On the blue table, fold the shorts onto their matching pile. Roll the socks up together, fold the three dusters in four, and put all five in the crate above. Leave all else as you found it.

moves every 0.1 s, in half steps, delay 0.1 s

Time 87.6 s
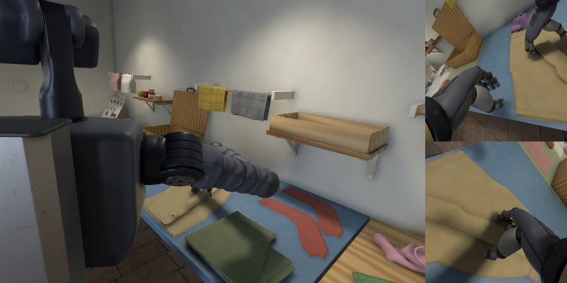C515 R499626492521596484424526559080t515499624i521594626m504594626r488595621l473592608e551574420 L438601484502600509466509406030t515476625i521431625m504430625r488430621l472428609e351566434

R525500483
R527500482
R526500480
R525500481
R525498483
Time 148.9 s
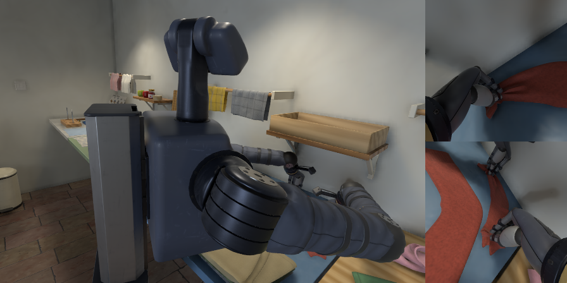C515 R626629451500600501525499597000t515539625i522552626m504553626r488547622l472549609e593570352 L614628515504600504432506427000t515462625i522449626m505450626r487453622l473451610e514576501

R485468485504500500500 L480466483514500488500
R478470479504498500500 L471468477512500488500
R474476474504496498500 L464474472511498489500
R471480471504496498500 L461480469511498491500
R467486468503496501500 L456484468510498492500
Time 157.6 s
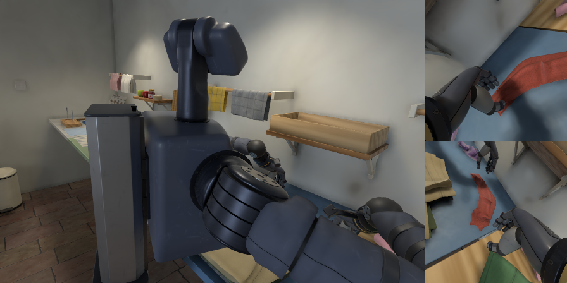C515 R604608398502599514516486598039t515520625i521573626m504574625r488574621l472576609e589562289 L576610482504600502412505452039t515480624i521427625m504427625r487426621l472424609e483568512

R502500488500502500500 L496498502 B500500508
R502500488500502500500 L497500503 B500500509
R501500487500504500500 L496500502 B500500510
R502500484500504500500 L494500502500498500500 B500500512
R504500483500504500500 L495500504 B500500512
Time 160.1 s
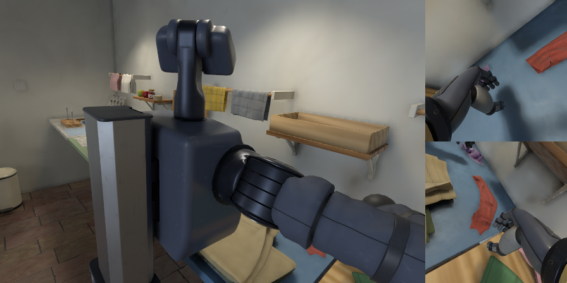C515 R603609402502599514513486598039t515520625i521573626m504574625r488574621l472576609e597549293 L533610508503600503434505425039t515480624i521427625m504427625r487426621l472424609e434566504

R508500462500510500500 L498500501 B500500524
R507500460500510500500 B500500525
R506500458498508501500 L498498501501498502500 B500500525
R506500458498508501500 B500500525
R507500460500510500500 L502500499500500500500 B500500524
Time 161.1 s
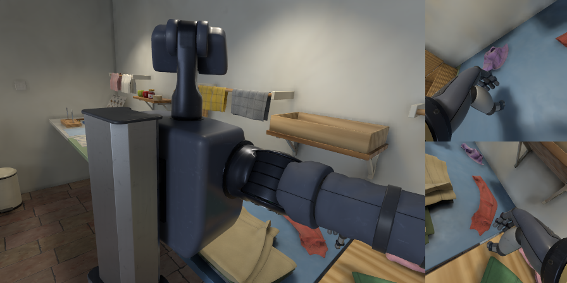C515 R603608403502599514513486598039t515520625i521573626m504574625r488574621l472576609e597536297 L507610515502600504450504413039t515480624i521427625m504427625r487426621l472424609e411566493

R507500460500510500500 B500500525
R507500460500510500500 B500500525
R509500459500510500500 B500500524
R509500459498508501500e469478474 B500500523
R506500458498508501500 L503500501 B500500523
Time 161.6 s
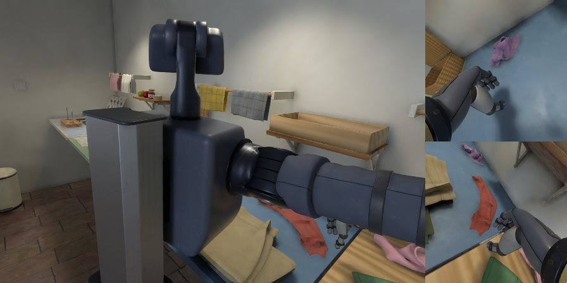C515 R603608403502599514513486598039t515520625i521573626m504574625r488574621l472576609e596529301 L494610517502600504458504409039t515480624i521427625m504427625r487426621l472424609e400566486

R507500460500510500500 B500500523
R508502462500510500500 L502500499 B500500523
R508500462500508500500 B500500522
R508500462500508500500 B500500521
R508500462500510500500 L503500501500502500500 B500500521
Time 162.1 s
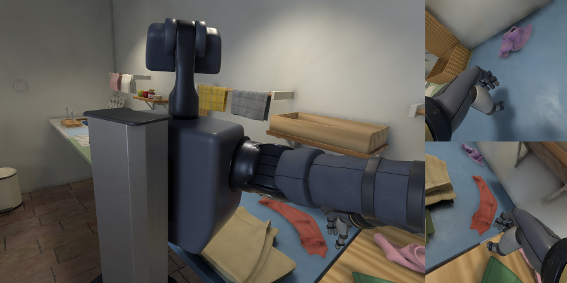C515 R603608402502599514513486598039t515520625i521573626m504574625r488574621l472576609e594522304 L482610517501600504466504406039t515480624i521427625m504427625r487426621l472424609e391566478

R507500465500508500500 B500500521
R505500465500508500500 L502500499 B500500520
R505500465500508500500 L502500499 B500500519
R508500466500508500500 L504500500 B500500519
R508500466498508501500 B500500518
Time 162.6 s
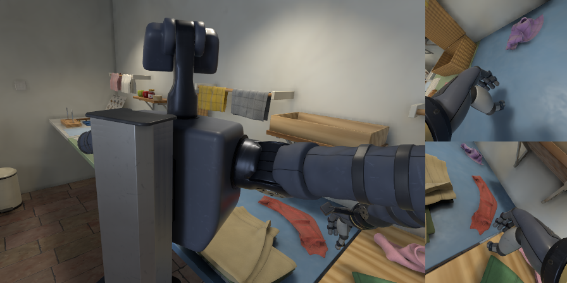C515 R603608402502599514513486598039t515520625i521573626m504574625r488574621l472576609e592516309 L471610517501600504473504404039t515480624i521427625m504427625r487426621l472424609e384567472

R507500469498508501500 L503500501 B500500517
R505500472500508500500 B500500516
R505500472500506500500 L502498499 B500500516
R505500472500506500500 L504498498500502500500 B500500515
R506500474500506500500 L504500500 B500500514
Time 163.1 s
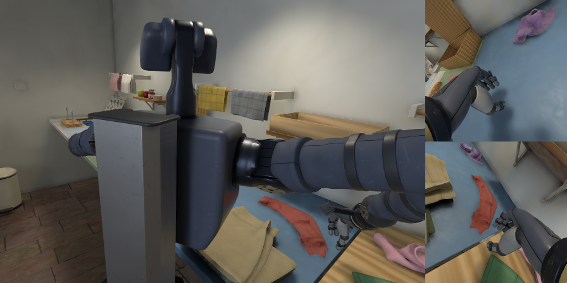C515 R603608401502599514514486598039t515520625i521573626m504574625r488574621l472576609e590510314 L463610516501600504479504402039t515480624i521427625m504427625r487426621l472424609e379567466

R505500476500506500500 L504500500 B500500513
R503500477500506500500 L504500500 B500500513
R503500477500506500500 B500500512
R504500479 L503500501 B500500511
R505500481500504500500 L504500500500502500500 B500500509
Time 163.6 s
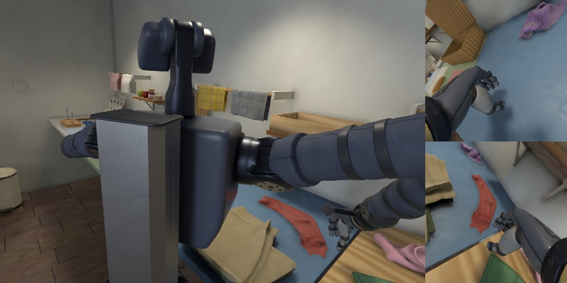C515 R603608401502599514515486598039t515520625i521573626m504574625r488574621l472576609e589505319 L457610515501600504483504402039t515480624i521427625m504427625r487426621l472424609e376567461

R505500481500506500500 L505500502 B500500508
R504500483 L504500500 B500500508
R502500484500502500500e495486509 B500500507
R502500488500504500500e493488505 L503500501 B500500506
R502500488e494492502 L505500502500502500500 B500500505
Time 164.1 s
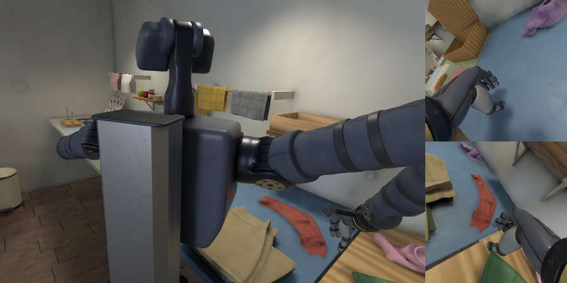C515 R604608399502599514515486598039t515520625i521573626m504574625r488574621l472576609e588502322 L454610514500600504485504401039t515480624i521427625m504427625r487426621l472424609e374568459

R502500490e496494500 L504500500 B500500504
R502500490500502500500e496496500 L504500500 B500500503
R501500493e496496500 L504500500
R500500494e498496501 L504500500
Re498496501 L504500500500502500500
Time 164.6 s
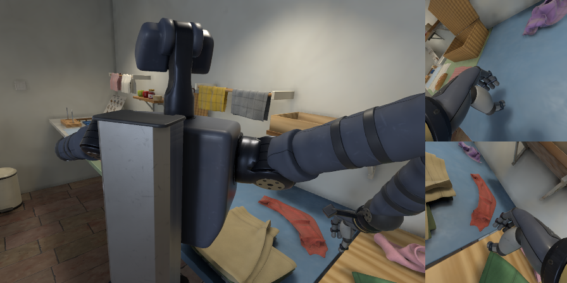C515 R604608399502599514516486598039t515520625i521573626m504574625r488574621l472576609e588501323 L454610514500600504486504401039t515480624i521427625m504427625r487426621l472424609e374569458

R501500497498502501500 L504500500
R501500497 L503500501
hold
hold
R496504510t500499500i500501500m500501500r500501500l500501500
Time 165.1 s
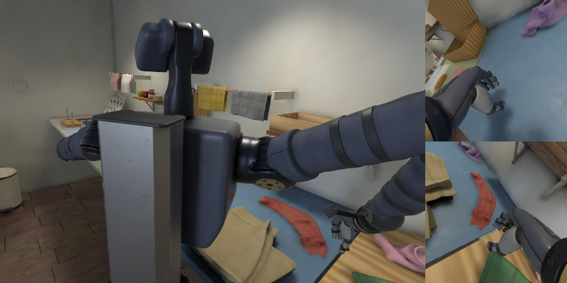C515 R604608398502599513517487598039t515520625i521573626m504574625r488574621l472576609e587500323 L455610514500600504485504401039t515480624i521427625m504427625r487426621l472424609e374569459

R489508526498498501500t500496500i500504500m500504500r500504500l500504500
R484512539494496500500
R480518552492496501500
R478522557494494500500t500499500
R480526556494494500500
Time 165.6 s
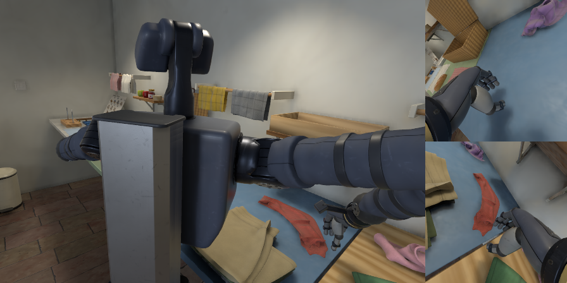C515 R600612408501600509514491599046t515516625i521577626m504577625r488578621l472580609e591524314 L455610514501600504485504401039t515480624i521427625m504427625r487426621l472424609e374569459

R484534555492496501500
R489540550491496499500
R495546539493498499500
R499548529494500500500
R501538517
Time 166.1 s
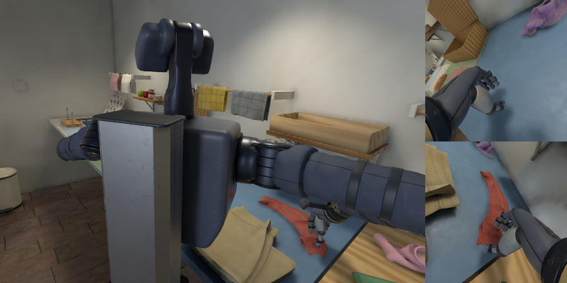C515 R597623420501600502511498599046t515516625i521577626m504578625r488578621l472580609e605541325 L455610514500600504485504401039t515480624i521427625m504427625r487426621l472424609e374569459

R502526510498500501500
R502512504
hold
hold
hold
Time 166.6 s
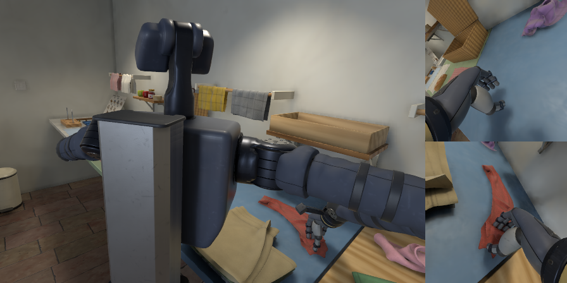C515 R597628422500600500511500599046t515516625i521577626m504578625r488578621l472580609e608542328 L455610514501600504485504401039t515480624i521427625m504427625r487426621l472424609e374569459

R500502500
R500506500
R500506500
R500504500
R500504500
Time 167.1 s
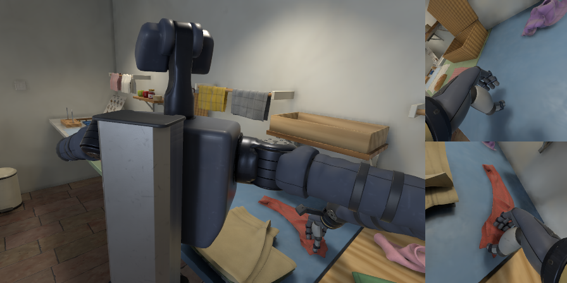C515 R597629422500600500511500599046t515516625i521577626m504578625r488578621l472580609e608543328 L455610514500600504485504401039t515480624i521427625m504427625r487426621l472424609e374569459

R500506500
R500506500
hold
R500504500
hold
